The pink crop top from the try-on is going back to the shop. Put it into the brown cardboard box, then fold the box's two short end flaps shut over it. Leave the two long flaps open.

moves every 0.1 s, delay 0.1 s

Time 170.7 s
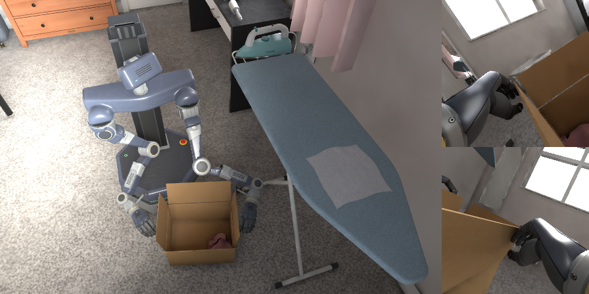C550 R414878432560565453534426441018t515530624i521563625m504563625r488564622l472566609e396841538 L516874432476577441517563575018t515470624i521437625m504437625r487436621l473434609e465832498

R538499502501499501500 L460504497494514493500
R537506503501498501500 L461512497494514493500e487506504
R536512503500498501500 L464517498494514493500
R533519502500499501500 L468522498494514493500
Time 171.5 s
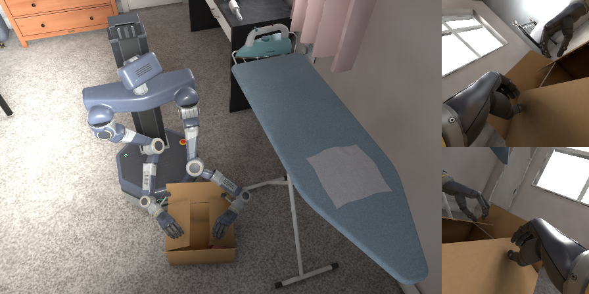C550 R443889433560568458539429441018t515530624i521563625m504563625r488564622l472566609e401838535 L488889430467572439557567548018t515470624i521437625m504437625r487436621l473434609e463837503

R506516501 L493516500497506496500
R503512501 L496513499497504497500
R502508501 L498510499498503498500
R501506500500500501500 L499506500
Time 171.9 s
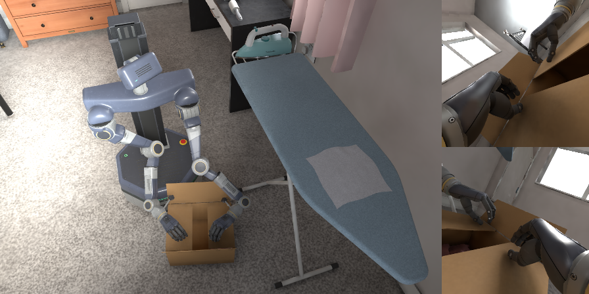C550 R445895434560569459540430441015t515533624i521563625m504563625r488564622l472566609e400839532 L485895430465571438564566540015t514467623i521437625m504437625r487436621l473434609e469837504

Rt500495501
Rt499493502 Lt502507502
Rt499491502 Lt502509503
R500500500t499490502 L498500500t502510503
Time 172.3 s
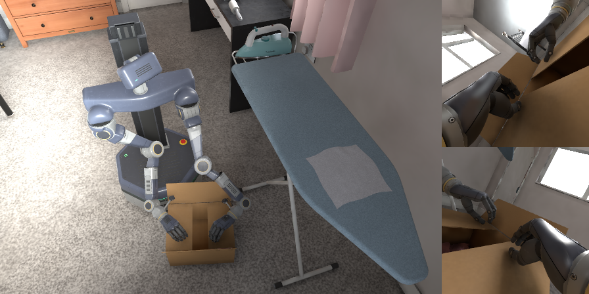C550 R445896433559569459540430441012t516536623i521563625m504563625r488564622l472566609e400839532 L485896430465571438565566539012t514464623i521437625m504437625r487436621l473434609e470837504

R500490500t499488503 L498490501t502511503
R499477500t499484502i500504500m500504500r500504500l500504500 L499478501t503515502i500496500m500496500r500496500l500497500
R495461502t499480500i500512500m500513500r500512500l500511500 L504462502t502521500i500488500m500487500r500490500l500488500
R490452503499500499500t500482499i500520500m500516500r500520500l499519500 L509451504499501501500t500518499i500480500m500484500r500483500l499482500e486491488
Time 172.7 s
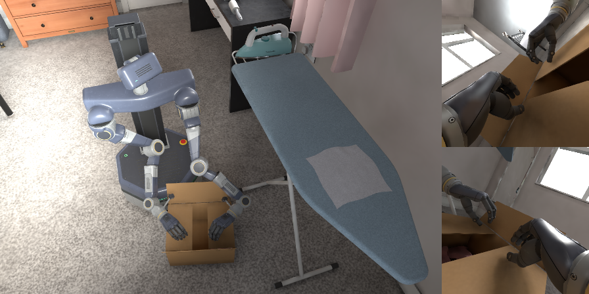C550 R445887434559570459541430441033t515520625i521568626m504568625r488569622l472571610e401837537 L486887430466571439565565540033t517480625i521432625m504432626r487432621l473429609e463837502

R485450505t500481499i500524500m500520500r500524500l500520499 L513449507498501501500t498519499i500475500m500480500r500478501l500480499
R482451506500500498500t501479500i500526500m500524501r500520500l500520496e505489516 L516451508t498520499i500474500m500477500r501478502l501481496
R480451507t501484500i500520499m500522501r500520499l501515495e505489513 L519452509499500501500t499520499i500478499m500478501r500478500l501483494
R479454507499500499500t500487498m500518499l501512495e504491511 L519453509498500502500t500514498m500481499r500485499
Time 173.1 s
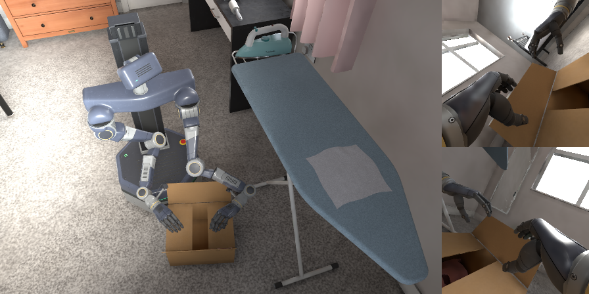C550 R437865436560568458539429441089t515494625i521600626m504596627r487597622l472597606e403832544 L493865433464569437564567538089t515506624i521399625m504404626r488404623l473404606e462832497

R481459506499500499500i500506498r500508500l500508496e503493507 L518459508i500495499r500489498
R483465505499500498500m500505499r500505500e503495504 L515465507499500501500
R487473504 L511472506l500499500e508495498
R490481503 L508480504499500500500e508504505
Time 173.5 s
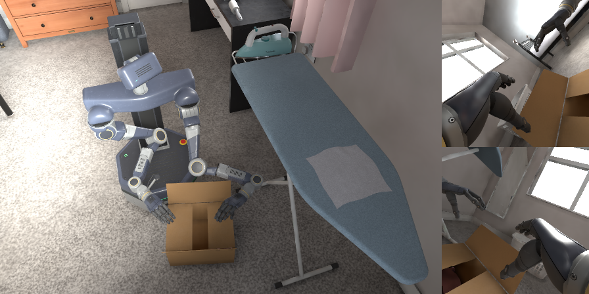C550 R430849438561567457538428442096t515488623i521606624m504606625r487606622l472604602e404830547 L499849436463568436563569537096t515513623i521394624m504394625r488393621l473398603e465828494

R495489501 L504490502l499498499e505505506
L501496501
R500499500
hold
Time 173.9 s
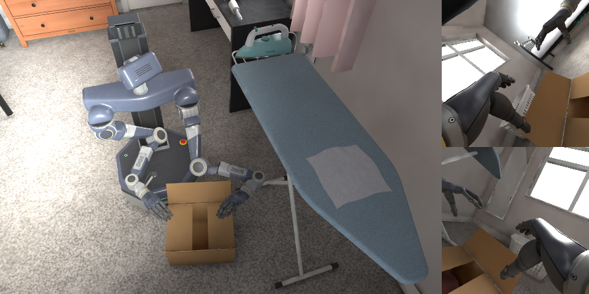C550 R429847439561567457538428442096t515488623i521606624m504606625r487607622l472604602e404829547 L501847437463567436563569536096t515512623i521394624m504394625r488393621l472398603e467829496

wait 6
Ll500498499
hold
hold
hold
hold
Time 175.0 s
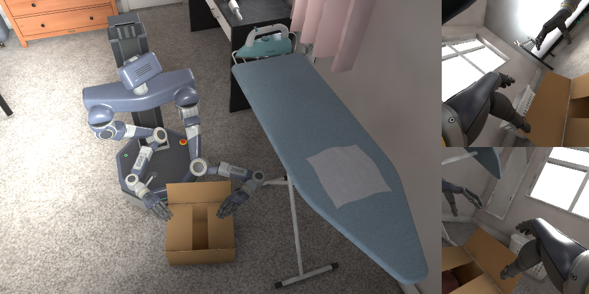C550 R429847439561567457538428442096t515488623i521606624m504606625r487607622l472604602e404829547 L501847437463567436563569536096t515512623i521394624m504394625r488393621l472396602e467829496

hold
hold
hold
hold
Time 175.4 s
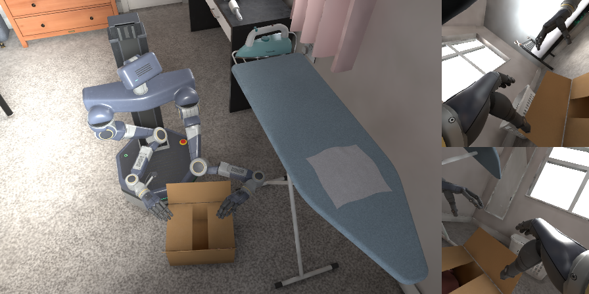C550 R429847439561567457538428442096t515488623i521606624m504606625r487607622l472604602e404829547 L501847437463567436563569536096t515512623i521394624m504394625r488393621l472396602e467829496

hold
hold
hold
hold
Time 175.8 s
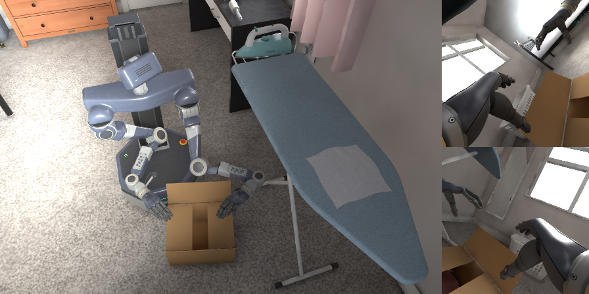C550 R429847439561567457538428442096t515488623i521606624m504606625r487607622l472604602e404829547 L501847437463567436563569536096t515512623i521394624m504394625r488393621l472396602e467829496

done
